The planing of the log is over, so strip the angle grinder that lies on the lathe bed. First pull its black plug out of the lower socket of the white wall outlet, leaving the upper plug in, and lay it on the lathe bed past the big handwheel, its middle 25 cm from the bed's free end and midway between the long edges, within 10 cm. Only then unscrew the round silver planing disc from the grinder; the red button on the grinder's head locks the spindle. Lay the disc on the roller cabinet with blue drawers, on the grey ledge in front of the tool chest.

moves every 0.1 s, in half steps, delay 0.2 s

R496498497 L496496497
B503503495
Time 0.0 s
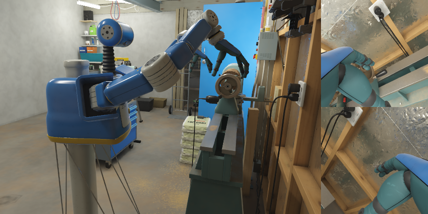C514 R569524483500600500599500490096t515488623i521606624m504606625e499518429 L561530602500600500400500510096t515512623i521394624m504394625e491531654

B509512481
R500498500 L500500500 B518523463
B526532448
B532537439
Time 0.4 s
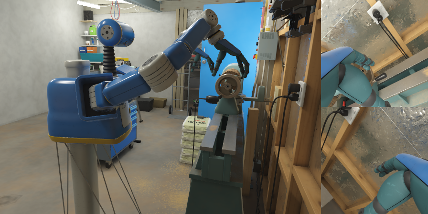C514 R569523477500600500599500485096t515488623i521606624m504606625e497518429 L567529597501600500401501515096t515512623i521394624m504394625e502531654

B533538437
B531536440
B526530449
B517520465
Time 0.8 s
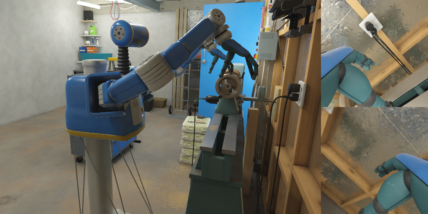C514 R575524468499600500594501465096t515488623i521606624m504606625e493518432 L597531585499600499406500534096t515512623i521394624m504394625e537532652

B507509484
hold
hold
hold
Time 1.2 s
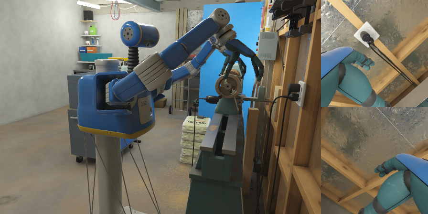C514 R575524464499600500592501461096t515488623i521606624m504606625e490518432 L602531580499600500408500539096t515512623i521394624m504394625e551531649

hold
L507502505
hold
hold
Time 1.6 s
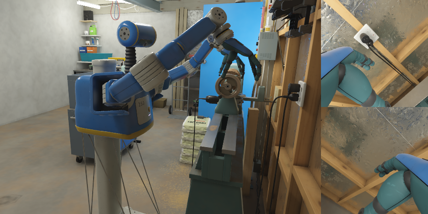C514 R574524463500600500592500461096t515488623i521606624m504606625e491518433 L601530580500600500408500539096t515512623i521394624m504394625e550531650

hold
hold
hold
hold
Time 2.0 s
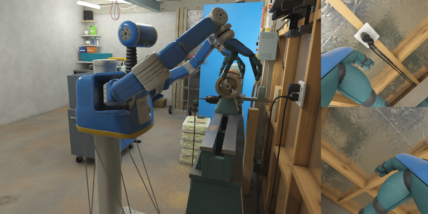C514 R574524464500600500592500461096t515488623i521606624m504606625e491518433 L601530580500600500408500539096t515512623i521394624m504394625e550531650

L500500498502502500500
L505508495506506501500
L514522490512512500500
L525538481520518501500e526508473
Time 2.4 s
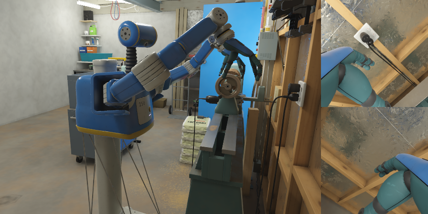C514 R574524464500600500592500461096t515488623i521606624m504606625e491518433 L602531580500600501408499540096t515512623i521394624m504394625e550532649

L536554475530526500500e531508466
L543568466538536501500e539510455
L546580460546544502500e544512443
L547590454554550501500e547514434
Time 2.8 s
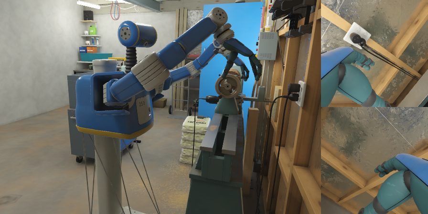C514 R574524464500600500592500461096t515488623i521606624m504606625e491518433 L609541576501598519416490554096t515512623i521394624m504394625e556533643

L547598450563558501500e549514422
L548600448568564501500e546512415
L546598446576570502500e543510407
L544592445585576502500e538506400
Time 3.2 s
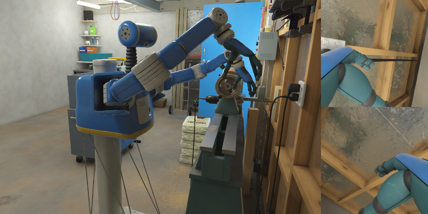C514 R574524464500600500592500461096t515488623i521606624m504606625e491518433 L619560569513583554440463571096t515512623i521394624m504394625e565536629

L540582445591578502500e533508393
L538568447595578501500e525504394
L538552447597576501500e516498395
L538534447599574501500e511498394
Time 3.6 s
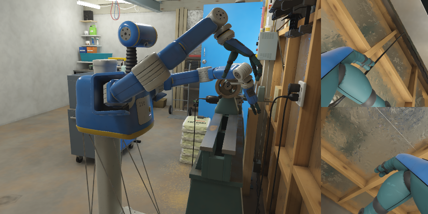C514 R574524463500600500592500461096t515488623i521606624m504606625e491518433 L630576558552536577479418553096t515512623i521394624m504394625e571537610

L536516444601568502500e504500396
L532502444599560501500e497498403
L528490443595552499500e492496412
L522480446587544498500e489494422
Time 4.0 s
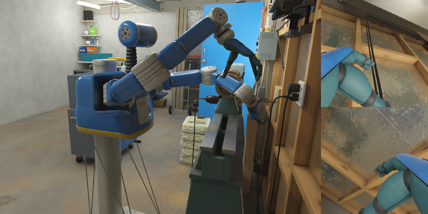C514 R574524463500600500592500461096t515488623i521606624m504606625e491518433 L638578547580495560492400502096t515512623i521394624m504394625e572536590

L517474450577536497500e487494432
L512472453569528495500
L508474459555522495500
L504478470541514496500
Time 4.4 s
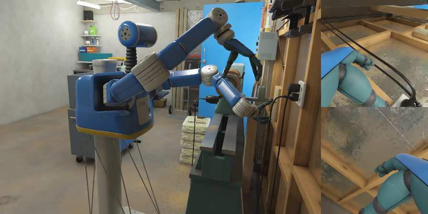C514 R574524463500600500592500461096t515488623i521606624m504606625e491518433 L642573536591468527484413453096t515512623i521394624m504394625e569535577

L503484480527508498500
L501492492514504498500
hold
hold
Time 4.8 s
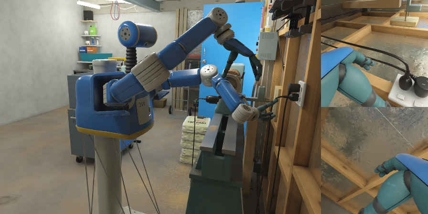C514 R574524463500600500592500461096t515488623i521606624m504606625e491518433 L643570530591462513478426437096t515512623i521394624m504394625e568535572

hold
hold
hold
L497496506
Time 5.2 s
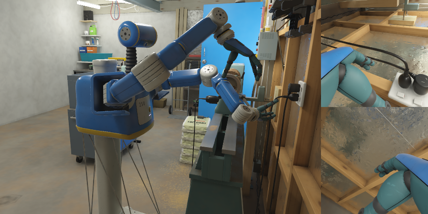C514 R574524463500600500592500461096t515488623i521606624m504606625e491518433 L643570530591461513477426437096t515512623i521394624m504394625e568535572

L495494505
L497494506
L497496504
hold
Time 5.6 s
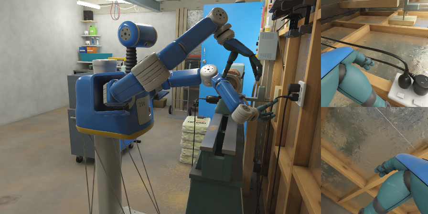C514 R574524463500600500592500461096t515488623i521606624m504606625e491518433 L643570530591462513477426437096t515512623i521394624m504394625e568534572

hold
L503496505t500496501i500505501m500505500
L509496507t500490501i500510501m500511500
L521496511t500492501i500509501m500512500
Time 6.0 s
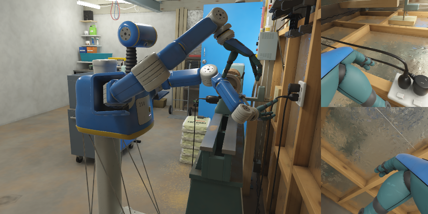C514 R574524463500600500592500461096t515488623i521606624m504606625e491518433 L644570531591461513477426437096t515509624i521398625m504397625e568534573

L528496514t500489500i500509500m500512500
L536494517t500488500i500511500m500511500
L542494518t500494501i500503500m500501500
L544494518t501479499i500513500m500507499
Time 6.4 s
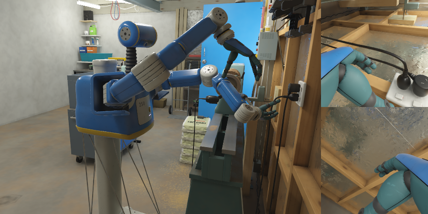C514 R574524463500600500592500461096t515488623i521606624m504606625e491518433 L649569533591461513478426437071t515497624i521410626m504411625e569535573

L542494518t500497500i500504500m500505500
L540492518t500500499
L538490517t500497499i500503499
L536488517t501478496i500514498m500506499
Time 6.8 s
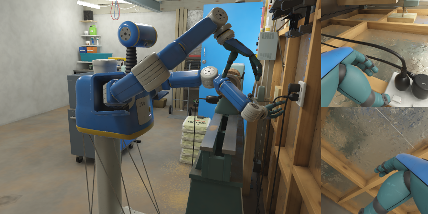C514 R574524463500600500592500461096t515488623i521606624m504606625e491518433 L658569536591461513477426437056t516488625i521417626m504417625e569538573

L534484515t499499500i500502500m500502500
L532484515t499507501
L530482514
L530482516
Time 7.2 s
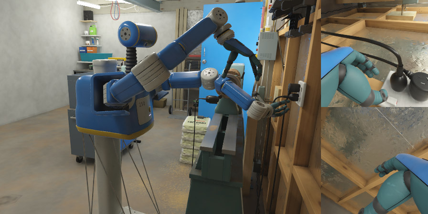C514 R574524463500600500592500461096t515488623i521606624m504606625e491518433 L665566538591461513478426437047t515482624i521422625m504419625e569539573

L528482516i500499500
L522482517
L518482517
L516480518
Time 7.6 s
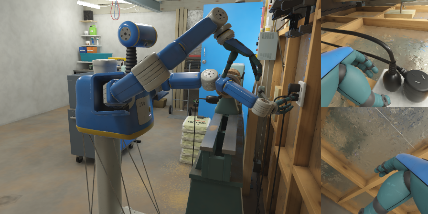C514 R574524463500600500592500461096t515488623i521606624m504606625e491518433 L671564541591461513478426437053t515487625i521420625m504419625e569540572

L513478520
L509480519
L510482517
L506486513
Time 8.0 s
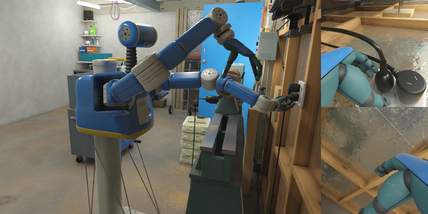C514 R574524463500600500592500461096t515488623i521606624m504606625e491518433 L674560544591461513478426437053t515487625i521419625m504419625e569540574

L503488508
L501492506
L499494506500500500500
hold
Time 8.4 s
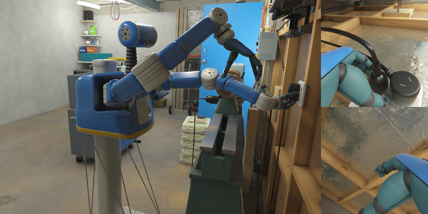C514 R574524463500600500592500461096t515488623i521606624m504606625e491518433 L675559545591462513478426437053t515487625i521419625m504419625e570539574

hold
hold
hold
Li501501500
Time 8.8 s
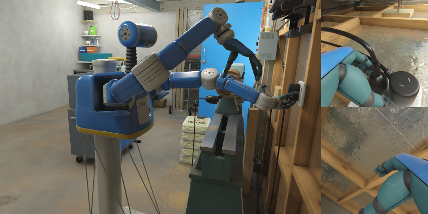C514 R574524463500600500592500461096t515488623i521606624m504606625e491518433 L675559545592462513478425437053t515487625i521419625m504419625e570539574

hold
hold
hold
hold
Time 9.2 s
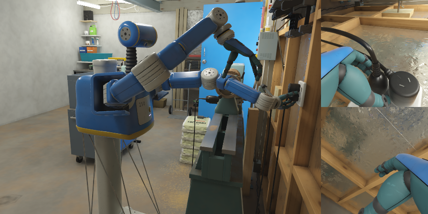C514 R574524463500600500592500461096t515488623i521606624m504606625e491518433 L675559545591462513478425437053t515487625i521419625m504419625e570539574

hold
Lt500495500i500505500m500505500
hold
L498496502t500495500i500505500m500505500
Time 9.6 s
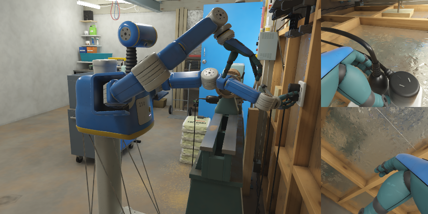C514 R574524463500600500592500461096t515488623i521606624m504606625e491518433 L675559545591462513478425437051t515486625i521420625m504420625e570539575

Lt500495500i500505500m500505500
Lt500496500i501500500m500505500
Lt500496500i500499500m500499500
Lt500495500m500499500
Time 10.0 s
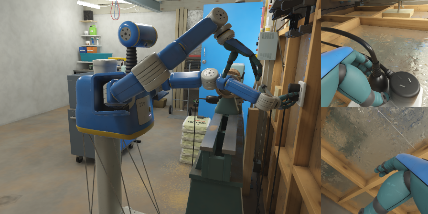C514 R574524463500600500592500461096t515488623i521606624m504606625e491518433 L675559546591462513478425437040t515480625i521423626m504425626e570539574

Lt500495500
Lt500495500
Lt501493498i500505499m500504499
Lt502475492i500518497m500510497
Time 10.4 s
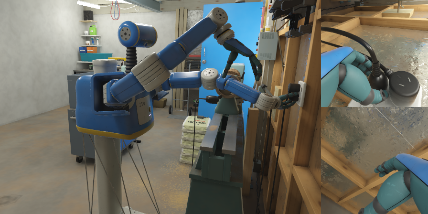C514 R574524463500600500592500461096t515488623i521606624m504606625e491518433 L675559545591462513478426437039t515476625i521421625m504423626e569539574

Lt504460482i500528492m500516495
Lt505456479i500531491m500518495
hold
Lt506456479i499531491
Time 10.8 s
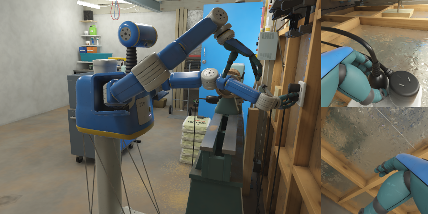C514 R574524463500600500592500461096t515488623i521606624m504606625e491518433 L675559545591462513478426437034t515473624i522424625m504425625e569539574

Lt506456477i498532490m501518494
Lt506455477m501519494
hold
Lt505458481i499530492m501518495
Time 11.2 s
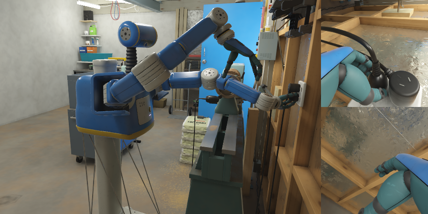C514 R574524463500600500592500461096t515488623i521606624m504606625e491518433 L675559545591462513478426437034t515473624i521424625m504425625e569539574

L493496505t506454477i499533490m501519494
L489496507t506456479i499531490
L485496508t505462484i500527492m500516495e499486506
L479498507t505459482i500529492m501517495
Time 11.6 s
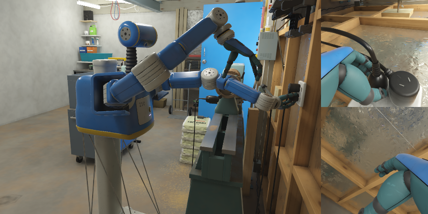C514 R574524463500600500592501461096t515488623i521606624m504606625e491518433 L675559545592462513478426437034t515474624i520424626m504425625e570539575

L473500506t506455478i500532490m501519494
L467502506t507453476i499533488m501520493
L463504503t507452476
L471500504
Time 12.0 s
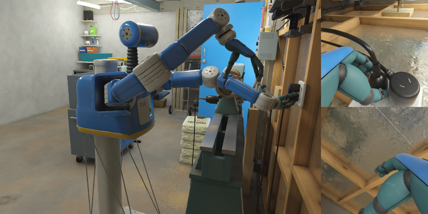C514 R575524463499600500592501461096t515488623i521606624m504606625e491518433 L674560546592462513478426437034t515475625i522425626m504426626e570536577

L487498504
L495498503
hold
hold
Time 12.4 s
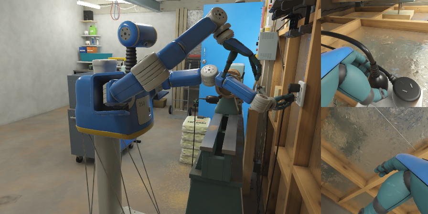C514 R574524463500600500592500461096t515488623i521606624m504606625e491518433 L670560546591461513477426437034t515475625i521425625m503427626e570535578

Lt505457481i499528492m501517495
Lt504463486i499524494m501515496
Lt505459482i499527492m501516495
Lt505455479i499530490m501518494
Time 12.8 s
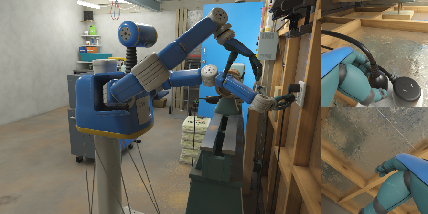C514 R574524463500600500592500461096t515488623i521606624m504606625e491518433 L670560546591461513477426437034t515475625i521425626m503426626e570535578

L497494504t506452476i499533489m501520493
Lt505457481i500529491m501517494
Lt503463485i500524493m501515495
Lt504461484i500526493
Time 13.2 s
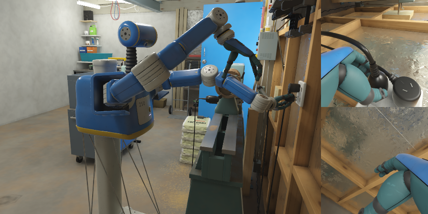C514 R574524463500600500592500461096t515488623i521606624m504606625e491518433 L670560546591462513478426437034t516475625i521425626m503427626e570535578

Lt504457481i499529491m501517494
Lt505454477i499532489m501519493
Lt505452476i499533489
hold
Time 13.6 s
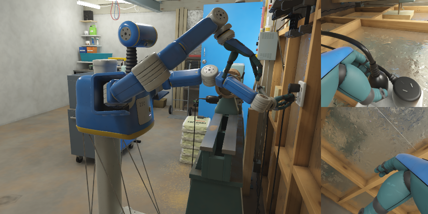C514 R574524463500600500592501461096t515488623i521606624m504606625e491518433 L670560546591462513478426437034t516475625i522425626m503427626e570535578

hold
L495494503
hold
hold
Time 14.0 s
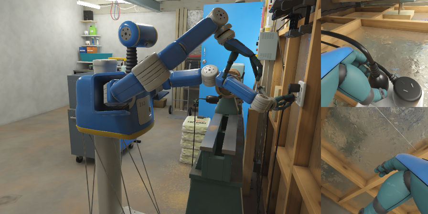C514 R574524463499600500592501461096t515488623i521606624m504606625e491518433 L670561546591462513478425437033t515474625i525426626m503427626e570535578

hold
hold
hold
hold
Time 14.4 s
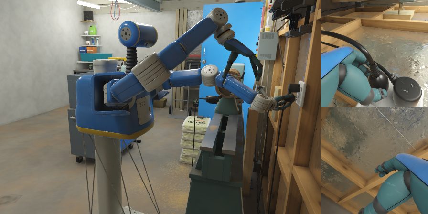C514 R574524463500600500592501461096t515488623i521606624m504606625e491518433 L670561546591462513478425437033t514474625i525426626m503427626e570535578

hold
hold
L492496501
L488498498
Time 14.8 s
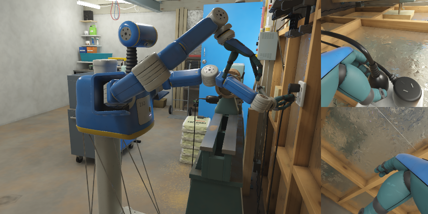C514 R574524463500600500592501461096t515488623i521606624m504606625e491518433 L670561546591462513478425437033t514474625i525426626m503427626e570535578

L481504493
L475510491
L468516485
L462518483
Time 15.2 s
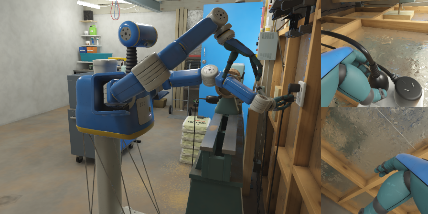C514 R574524463500600500592500461096t515488623i521606624m504606625e491518433 L668562544591461513477426437033t514474625i526426626m503427626e570535578

L454518480
L446518478
L436516479496496501500
L432516479490492503500
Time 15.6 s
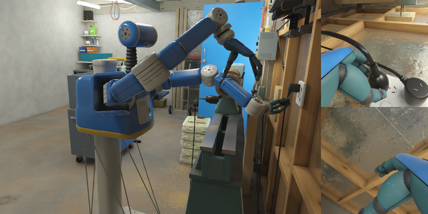C514 R574524463500600500592500461096t515488623i521606624m504606625e491518433 L660566540591462513477426437033t514474625i526426626m503427626e570535577

L432514479479484503500
L437514477467476504500
L441512476453466506500
L447510477445460506500
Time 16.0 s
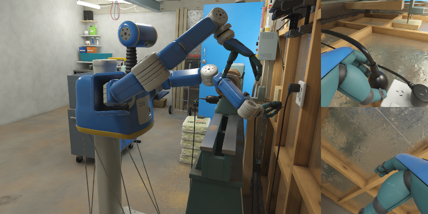C514 R574524463500600500592500461096t515488623i521606624m504606625e491518433 L647570537590466526485418445033t514474625i526426626m503427626e569535575

L448508479440456508500
L450508481440454508500
L450506483438454508500e492506473
L452506483439456504500e494498483
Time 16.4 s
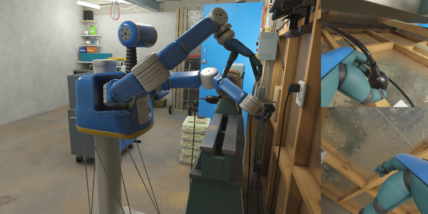C514 R574524463500600500592500461096t515488623i521606624m504606625e491518433 L637573533579487559500402478033t513474624i526426626m503427626e567538568

L456506486442456496500
L458506486443454490500
L463508491446452484500
L465506491446452478500
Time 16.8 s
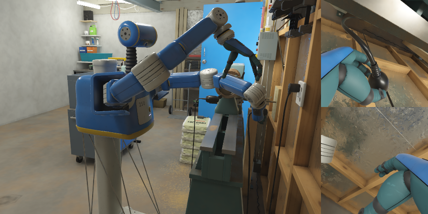C514 R574524463500600500592500461096t515488623i521606624m504606625e491518433 L627576530558514580500402518033t513474624i526426626m503427626e567538567

L467508493449450475500
L467506493449450475500
L466506495447448475500
L464506495447450475500
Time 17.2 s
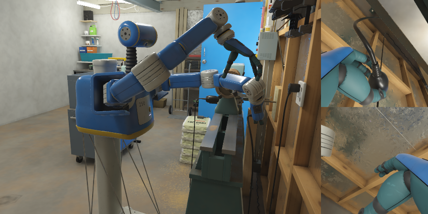C514 R574524463500600500592500461096t515488623i521606624m504606625e491518433 L620579529534536587475415546032t512474624i526426626m503427626e569539573

L464508499451450473500t509457481i494528491m502518494
L461508503455448472500t508464486i494523493m501515495e510506548
L458508508462446469500m501515495e506492545
L456508514468446465500i496525493e503478539
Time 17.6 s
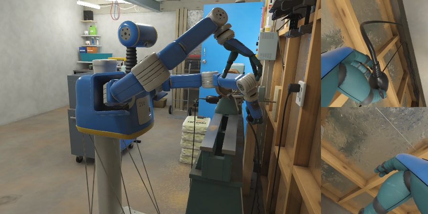C514 R574524463500600500592500461096t515488623i521606624m504606625e491518433 L613582528515559579444439556033t514475625i524425626m503427626e572541582

L453510520475444464500e498462528
L452512526479442463500t505462484i497526492e494450517
L452512528481440463500e489440507
L452512528483442463500t505460483i498527491m501515495e486440498
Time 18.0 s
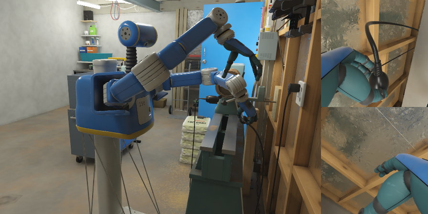C514 R574524463500600500592500461096t515488623i521606624m504606625e491518433 L604585531503571571415464539034t515475625i523425626m503427626e571534589

L451510530484446468500i498528491e487448494
L451512534488452472500t505459482m502516495e487456492
L452512538493462479500t506458482i497529491e487460494
L454514544498468484500t507454478i497531489m502518494e483454494
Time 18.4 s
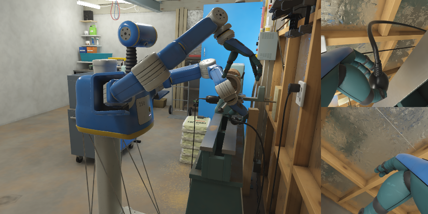C514 R574524463500600500592500461096t515488623i521606624m504606625e491518433 L593589537494578562401489504033t514474624i523425626m503427626e569524589

L455514548501474490500t507452476i497533488m501519494e483456494
L455514550505478493500e481456491
L455516550505480495500e479458489
L455516550505480495500e478460485
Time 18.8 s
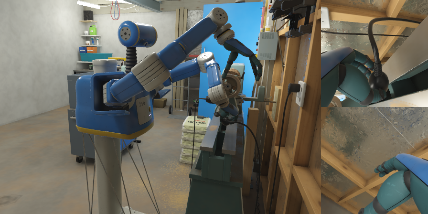C514 R574524463500600500592500461096t515488623i521606624m504606625e491518433 L586592545489577562401495489033t512474624i525426626m503426626e566515588

L459514547505482495500e482466487
L464512541505484495500e489480492
L471508532503488496500
L481504522501492496500t512452476m501520493
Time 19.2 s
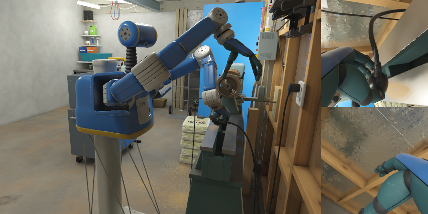C514 R574524463500600500592500461096t515488623i521606624m504606625e491518433 L578596554484576564403499477033t510474624i525426626m503426626e562508586

L490500513500494498500
hold
hold
hold
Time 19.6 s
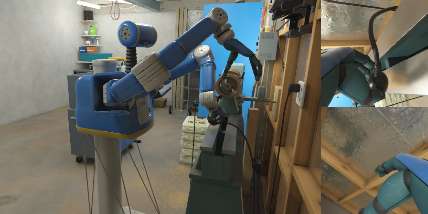C514 R574524463500600500592500461096t515488623i521606624m504606625e491518433 L575597557482575563404500473033t511474624i525426626m503426626e562508586

hold
hold
L498498498
Lt512452475
